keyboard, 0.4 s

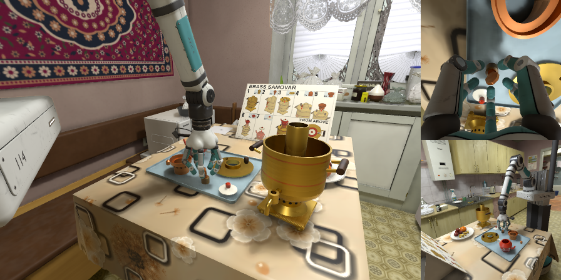R -33 331 598, 0 100 0, 97 0 24, 48, tips 0 -32 146, 31 -10 146, 19 26 146, -19 26 147, -31 -10 146. Base. Camera 1135, -1 35 94, 100 3 0

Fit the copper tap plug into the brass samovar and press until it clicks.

> f5 x5 index -2 0 -1 middle 0 -1 -1 ring 1 -1 -1 little 1 0 0
